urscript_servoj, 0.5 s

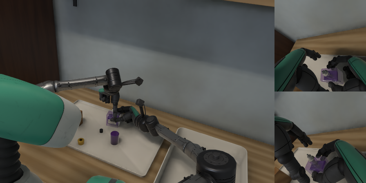R joints -67 128 72 92 157 -10 6, 678 -72 53, 1 91 -42, 100 -1 0, 35, tips 15 20 124, 25 70 126, 7 70 126, -10 43 56, -22 42 51. L joints 120 -1 -89 62 61 -93 88, 674 -59 97, 2 -2 -100, -89 -45 -1, 96, tips 15 10 123, 23 -104 125, 7 -106 125, -10 -40 66, -21 -39 60. Torso joints 93. Base. Camera -111 -278 638, 87 13 -48, 19 -98 9
servoj([-1.1648, 2.2348, 1.2575, 1.6129, 2.7387, -0.1732, 0.1084]) # right
rq_move(162) # right
set_thumb([0.015, 0.020, 0.124]) # right
set_index([0.025, 0.070, 0.126]) # right
set_middle([0.007, 0.070, 0.126]) # right
set_ring([-0.010, 0.043, 0.056]) # right
set_little([-0.022, 0.042, 0.051]) # right
servoj([2.0952, -0.0112, -1.5568, 1.0765, 1.0615, -1.6158, 1.5275]) # left
rq_move(0) # left
set_thumb([0.015, 0.010, 0.123]) # left
set_index([0.023, -0.104, 0.125]) # left
set_middle([0.007, -0.106, 0.125]) # left
set_ring([-0.010, -0.040, 0.066]) # left
set_little([-0.021, -0.039, 0.060]) # left
set_torso([0.093])
set_base([0.000, 0.000, 0.0000])

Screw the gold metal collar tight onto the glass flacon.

servoj([-1.1685, 2.2370, 1.2589, 1.6118, 2.7387, -0.1699, 0.1065]) # right
rq_move(201) # right
set_thumb([0.015, 0.036, 0.121]) # right
set_index([0.023, 0.063, 0.124]) # right
set_middle([0.006, 0.064, 0.123]) # right
servoj([2.1216, 0.1274, -1.5267, 1.3706, 1.0965, -1.7935, 1.7154]) # left
rq_move(123) # left
set_thumb([0.015, -0.019, 0.124]) # left
set_index([0.023, -0.079, 0.126]) # left
set_middle([0.007, -0.082, 0.125]) # left
set_little([-0.022, -0.039, 0.059]) # left
